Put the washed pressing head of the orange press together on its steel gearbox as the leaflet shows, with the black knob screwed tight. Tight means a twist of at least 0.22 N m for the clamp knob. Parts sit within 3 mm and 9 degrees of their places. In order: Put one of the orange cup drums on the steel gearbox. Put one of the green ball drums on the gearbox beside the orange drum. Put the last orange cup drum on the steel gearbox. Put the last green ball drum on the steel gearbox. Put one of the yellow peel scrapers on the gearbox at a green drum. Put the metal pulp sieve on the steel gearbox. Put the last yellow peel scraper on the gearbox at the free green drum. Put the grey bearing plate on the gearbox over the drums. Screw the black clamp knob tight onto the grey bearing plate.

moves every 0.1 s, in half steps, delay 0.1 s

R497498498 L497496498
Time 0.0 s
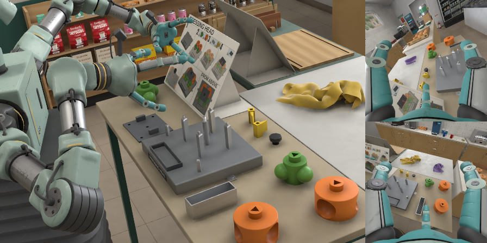C529 R472627544578529556545537419142t500418647i571541647m429541647e430648453 L479661680553507415415495447142t500582647i571459647m429459647e387622715

B502498504
B508494516
R500498497 B516488532
B523482547
B529478558
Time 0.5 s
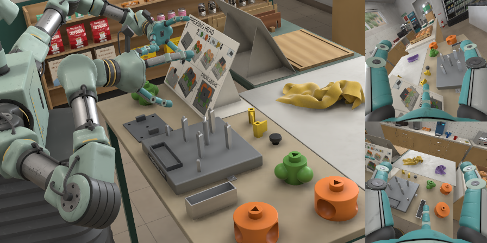C529 R480627551573529562552537422142t500418647i571541647m429541647e446649456 L475660687560506420420495440142t500582647i571459647m429459647e382622713

L504498495 B534475566
B536473571
B536473573
B535475570
B532477562
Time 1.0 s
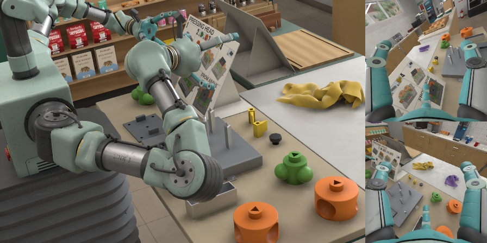C529 R505627572554529579569537438142t500418647i571541647m429541647e495648473 L465661702578507438438495422142t500582647i571459647m429459647e367622706

B526481551
B519486538
B511491523
hold
hold
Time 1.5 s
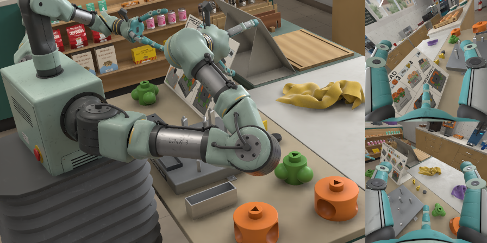C529 R514627585544529585576537447142t500418647i571541647m429541647e516648485 L459661710585507447448495415142t500582647i571459647m429459647e360622700

hold
hold
hold
hold
hold
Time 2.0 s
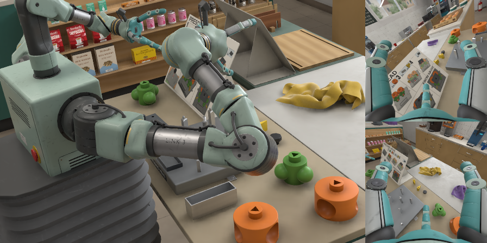C529 R513627585545530584576537447142t500418647i571541647m429541647e516648485 L459661710585507447447495415142t500582647i571459647m429459647e361622701

hold
hold
hold
hold
hold
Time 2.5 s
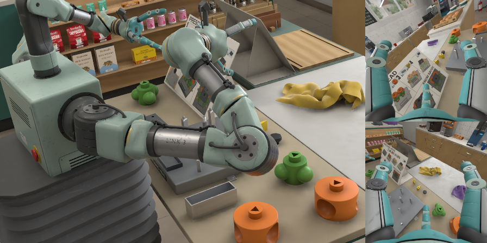C529 R513627585545529584576537447142t500418647i571541647m429541647e515648484 L458661710585507447448495415142t500582647i571459647m429459647e361622701

R523488503503504512500t500502500i498499500m502499500 L475488496506500499500t500497500i498501500m502501500
R549478506503508528500t500511500i491495500m509495500 L445476492511502499500t500489500i490506500m510506500
R587476506503514551500t500512500i490494500m510494500 L408462491516504492500t500488500i490506500m510506500
R612484500499520568500t500510499i491495499m509495499 L382454488518508486500t500490500i491505500m509505500
R628510487495524580500t500507499i491495499m509495499 L365452487519512477500t500493500i491505500m509505500e386532470
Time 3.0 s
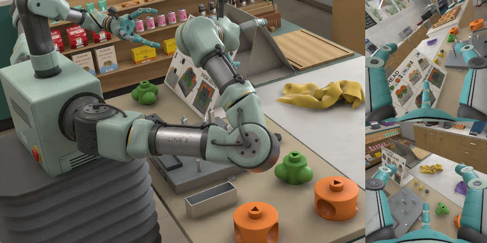C529 R525624586542539582561554443123t500431647i560534647m440535647e517648488 L446656709584508447446504416123t500569647i560465647m440465647e348622698

R629538470487528584500t500505500i490495500m510495500 L359454488515514468500t500495500i490505500m510505500e404526470
R616568454481530582500t500505500i489494500m511494500 L356458488514516463500t500495500i491505500m509505500e424516470
R602584443475530580500t500506500i489494500m511494500 L357460491514514460500t500494500i491506500m509506500e438508471
R589598436470534576500t500508500i490494500m510494500 L354464494520514462500t500493500i491506500m510506500
R579604433466536572500t500508500i490494500m510494500 L354472501525512466500t500492500i490506500m510506500
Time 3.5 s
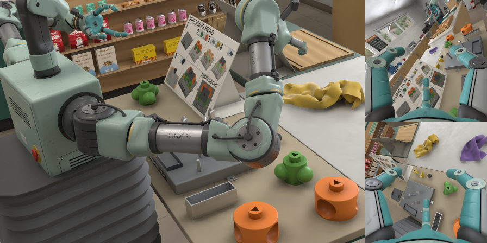C529 R549639577525570567509567427092t500441646i544526646m456526646e518646489 L416647708579494440443527422094t500559647i546474647m454474647e330625691

R570610431460540563500t500509500i490494500m510494500 L374504520537512476500t500492500i490506500m510506500
R565612431459542555500t500509500i490494500m510494500 L406538541544510486500t500492500i490506500m510506500
R554606438461540543500t500509500i491494500m509494500 L460566550550510501500t500492500i489506500m511506500e506600525
R546598445465536531500t500512500i496497500m504497500 L507574549550510514500t500490500i495502500m505503500e522622533
R538590449469532524500t500512500i496498500m504498500 L539574544553508524500t500488500i495502500m504502500
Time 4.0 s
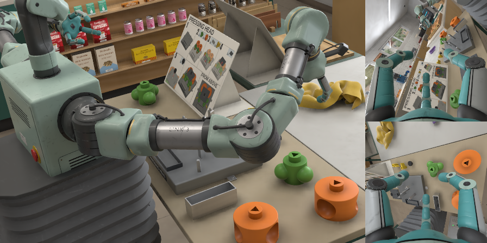C529 R562662563508591540464540416061t500456646i531518647m469518647e518644492 L400655715574508433440553440063t500546647i532482647m469482647e327637692

R534586451471530518500t500508500i499500500m501500500 L553568537552506531500t500488500
R531586451472528513500t500507498i487493496m513493496 L556562532554504535500t500492498i487508496m513507496e564596533
R530590452471528510500t500503500i499500500m501500500 L559558529557504540500t500496500i499501500m501501500
R533604449470528509500t500509498i490494497m510494497 L566562529565506547500
R535618446468526508500t500501501i505503502m495503502 L573568530570510556500
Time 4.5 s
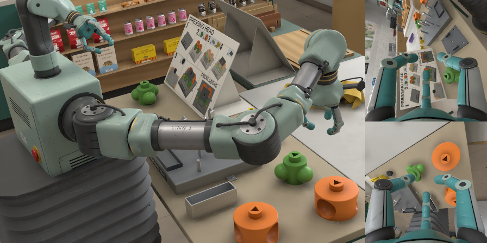C529 R569682552503598519443517420043t500468646i524514645m476514645e519647494 L412671723563551441424555466048t500534647i527485646m473485646e339656698

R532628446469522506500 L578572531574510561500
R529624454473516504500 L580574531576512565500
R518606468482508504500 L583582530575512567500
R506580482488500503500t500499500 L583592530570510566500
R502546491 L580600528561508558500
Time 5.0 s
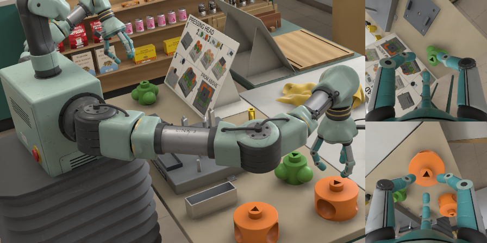C529 R574707544500600501434501425050t500467646i529517647m471517647e520655497 L428690730524594477403524495051t500534647i529483647m471484647e360657704

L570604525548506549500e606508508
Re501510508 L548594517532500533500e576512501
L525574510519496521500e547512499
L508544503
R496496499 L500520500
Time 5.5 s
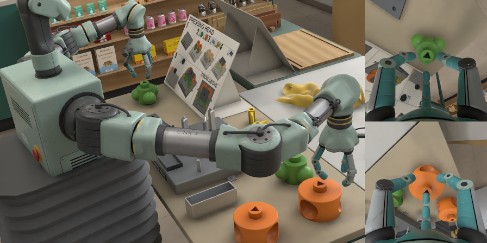C529 R574709543500600500435500424051t500466646i529517647m471517647e520657498 L438708734500600499400500499051t500534647i529483647m471484647e374660704

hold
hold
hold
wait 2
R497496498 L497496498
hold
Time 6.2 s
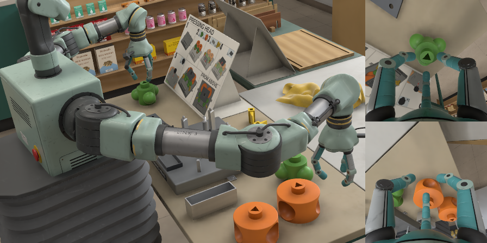C529 R574709543500600500435500424051t500466646i529517647m471517647e520657498 L438709734500600500400500499051t500534647i529483647m471484647e374660704

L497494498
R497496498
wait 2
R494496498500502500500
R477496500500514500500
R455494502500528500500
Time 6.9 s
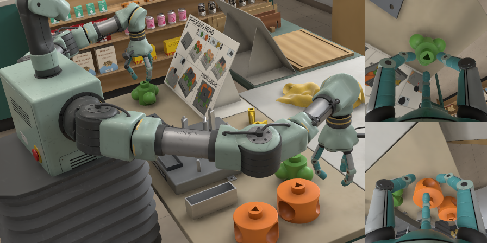C529 R574709543500600500435500424051t500466646i529517647m471517647e520657497 L438709734500600500400500499051t500534647i529483647m471484647e374660704

R432496505500550500500
R419494505500566500500
R414496506500576500500
R414498506500578500500
R422500505500566500500
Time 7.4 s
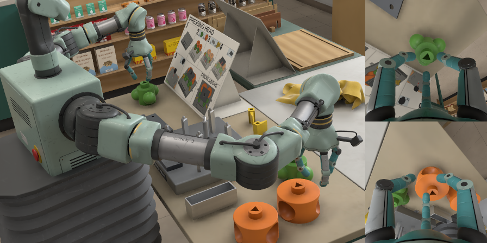C529 R560708544501600500410500456051t500466646i529517647m471517647e516661488 L437709734500600500400500499051t500534647i529483647m471484647e374660704

R435500505502550501500
R458498502502530501500
hold
hold
hold
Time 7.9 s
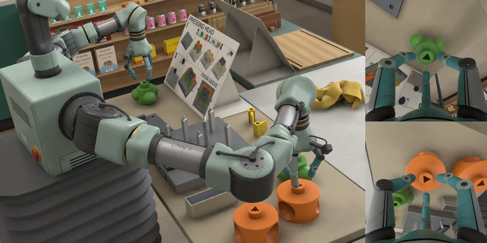C529 R549709545500600500401500484051t500466646i529517647m471517647e514663485 L438709734500600500400500499051t500534647i529483647m471484647e374660704

hold
R498518499t500505500i495497500m505497500
R497536498499500502500
R497546498t500505500i495497500m505497500
R500540497t500504500i495497500m505497500
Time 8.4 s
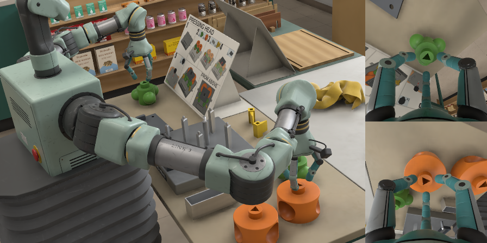C529 R549713545499600500401499484040t500471646i524514647m476514647e514665485 L438709734500600500400500499051t500534647i529483647m471484647e374660704

R498526499t500504500i495497500m505497500
R498512499t500504501i495497500m505497500
Rt500499500i495497499m501500499
Rt500501499i499499499m502499499
Rt500515494i484491491m518489491
Rt500525488i472484482m530483482
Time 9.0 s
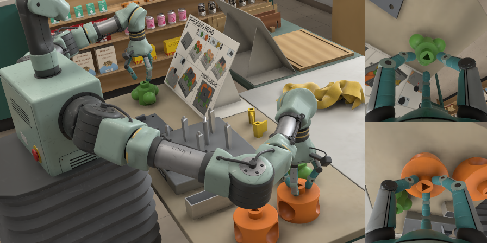C529 R549717545499600500401499484030t500476646i518510646m480512646e514667485 L438709734500600500400500499051t500534647i529483647m471484647e374660704

Rt500526487i471483480m531482479
Rm530482480
Rt500524488
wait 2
R498494499
R498484499e502502507
R498472499500498500500
R495450503500496500500t500526487i470483479m531480478
R490432513500494500500t500524488i471484481m530481480
R480410532501490498500t500526487i470483479m531480478e522446527
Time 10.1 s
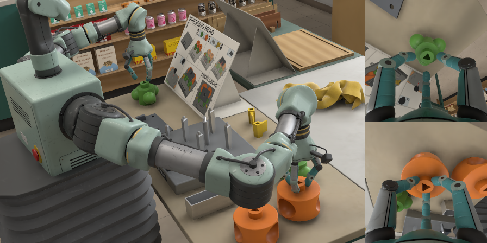C529 R549712546499600500401499483029t500476646i518510646m480512646e514665486 L438709734500600500400500499051t500534647i529483647m471484647e374660704

R468396556501486498500t500529484i467481475m535479474e526432538
R454394581500482500500t500532482i464479471m538477470e531426560
R444402599500478500500t500533480i463478469m539476467e532432576
R437416611500474500500e531436593
R435428617500474500500e528446604 Le507498501
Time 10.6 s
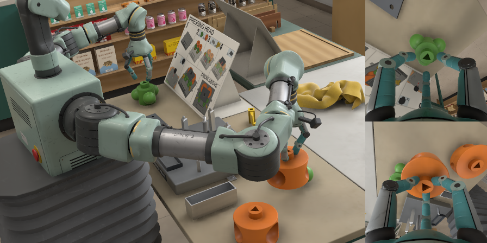C529 R541693560500600500404500471028t500476646i517510646m481511646e520651498 L438709734500600500400500499051t500534647i529483647m471484647e374660704

R433438620500472500500
R432446625500472500500
R431452626502470501500
R429458628502470501500
R428464626502470501500
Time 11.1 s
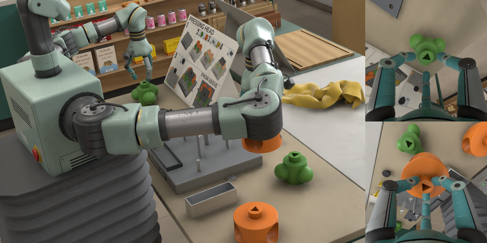C529 R528681587500600500412500452028t500476646i517511646m481512646e524642522 L438709735500600500400500499051t500534647i529483647m471484647e374659704

R426468628501470498500
R428472629501470498500
R428476629501472498500e466482639
R428482629502474501500
R428488629502476501500
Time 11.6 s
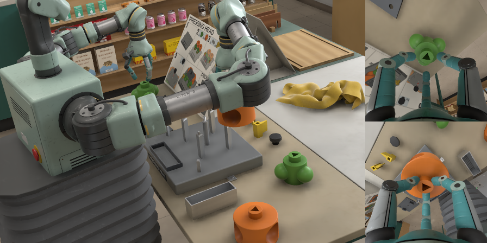C529 R513676615500600499425500434028t500476646i517511646m481512646e519637551 L437709735500600500400500499051t500534647i529483647m471484647e374659704

R429494628503478500500
R431502622501480498500
R444516599501486498500
R458526572501490498500
R477526538
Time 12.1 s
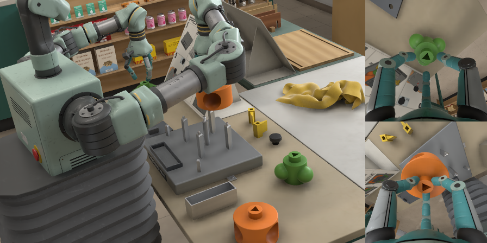C529 R500677641500600499435499424028t500476646i517511646m481512646e507635574 L437709735500600500400500499051t500534647i529483647m471484647e374659704

R489518514
hold
hold
hold
hold
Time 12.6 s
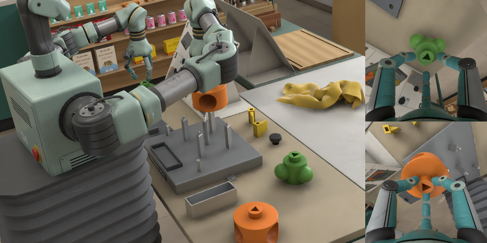C529 R498681644500600500436500423028t500476646i517511646m481512646e506637576 L438709734500600500400500499051t500534647i529483647m471484647e374659704

hold
hold
hold
R501496493
hold
hold
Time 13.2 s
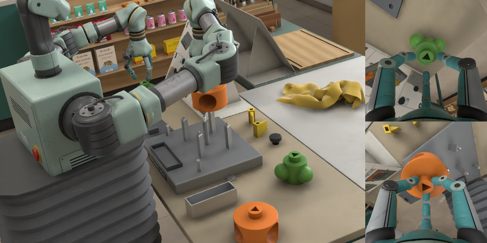C529 R498681644500600500436500423028t500476646i517511646m481512646e506637576 L438709735500600500400500499051t500534647i529483647m471484647e374659704

hold
hold
R498502496500498503500
R498510496
R498520496500498503500
R498528496
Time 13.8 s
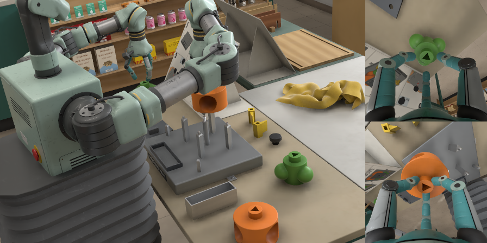C529 R498683644499600500437499423028t500476646i517511646m481512646e506639575 L437709735500600500400500499051t500534647i529483647m471484647e374659704

R498532496
R501530496e500532503
R501520496
hold
R498500496
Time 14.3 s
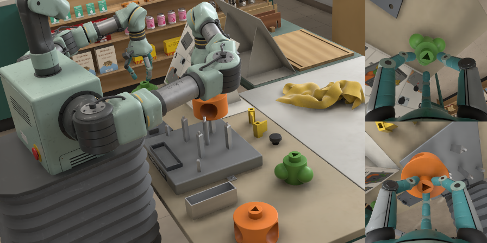C529 R498689644499600500437499422028t500476646i517511646m481512646e507644575 L438709735500600500400500499051t500534647i529483647m471484647e374659704

L498498496
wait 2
R498512496 L498514496t500494500i495503500m505503500
R498532496 L497532495
R500554497 L497544495t500494500i495503500m505503500
R500564497 L498538496501500498500t500494500i495503500m505503500
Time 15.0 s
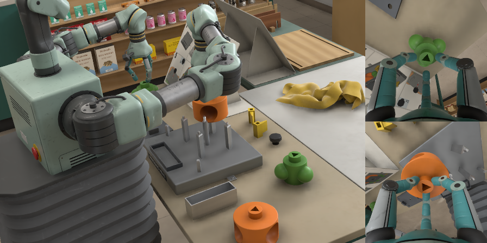C529 R498693644499600500437499422028t500476646i517511646m481512646e507648575 L437712734500600500400500499041t500528647i525486647m475486647e374661704

R500564497 L500524497t500494500i495503500m505503500
R498556496 Lt500494500i495503500m505503500
R498544496 Lt500499499i495503499m501500499
R498530496 Lt500486494i484509492m517509492
R500518497 Lt500473486i470518479m531518479
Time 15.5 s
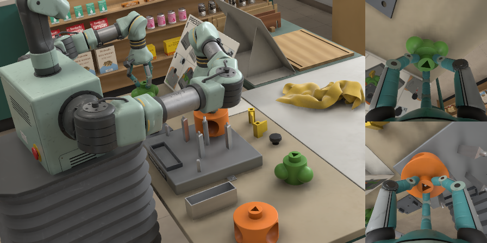C529 R498705644499600500437499422028t500476646i517511646m481512646e507656574 L437717734500600500400500499032t500524647i520488647m478488647e373663704

Lt500471484i468519476m534519476
Lt500475487i471517480m530517480
hold
Lm530518480
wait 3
L499494494
hold
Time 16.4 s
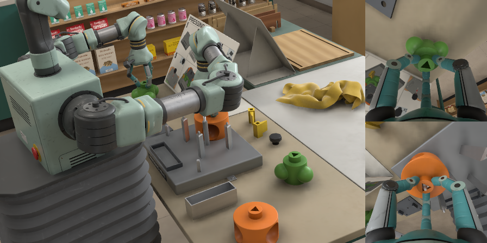C529 R498707644499600500437499422028t500477646i517511646m481512646e507657574 L437717734500600500400500499029t500522646i519489646m480488646e373663704

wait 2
Rt500525487i471482480m531479478 L500494497
Rt500509497i489493495m512492495 L500492497
R500494497t500499500i501500500m499500500 L500482497
R500490497t500498500i501501500m499501500 L499468494
R500472497t500497500i502501500m498501500 L502448488500506500500
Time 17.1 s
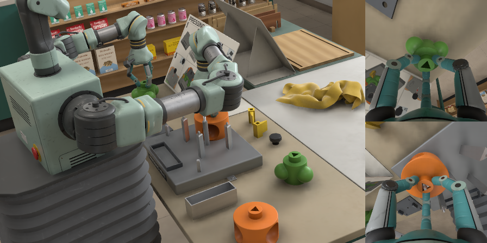C529 R498707644499600500437499422033t500474646i519512646m478513647e507656574 L437715734500600500400500498029t500522646i519489646m480488646e373663704

R500450490t500497499i503502499m498501499 L509430476500514500500
R503430467503500500500t500493500i509505500m492504499 L518414448500526500500t500472484i468519476m533520476
R510424436507500498500t500495500e535472449 L531404420500536500500t500469482i465521472m536522472
R516434400514500498500t500497501m495503501 L540408391502546501500t500467479i462523467m539523467
R521450371520500498500m499501500 L548418375502554501500i462523468
